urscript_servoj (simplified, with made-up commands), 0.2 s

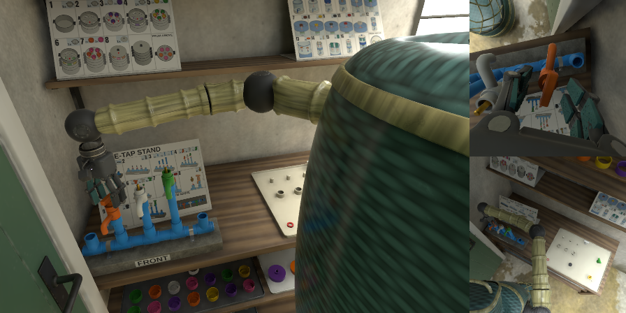R joints 90 -17 85 68 -88 -85 123, 643 434 250, 0 0 -100, 62 78 0, 60. Torso joints 778. Base. Camera -90 328 722, 81 -34 -48, -41 -91 -4
servoj([1.5684, -0.2901, 1.4776, 1.1782, -1.5366, -1.4839, 2.1406])
rq_move(117)
set_torso([0.778])
set_base([0.000, 0.000, 0.0000])

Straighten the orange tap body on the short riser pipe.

servoj([1.5345, -0.2913, 1.4637, 1.1740, -1.5651, -1.4669, 2.1403])
set_torso([0.779])
set_base([0.000, 0.000, -0.0002])
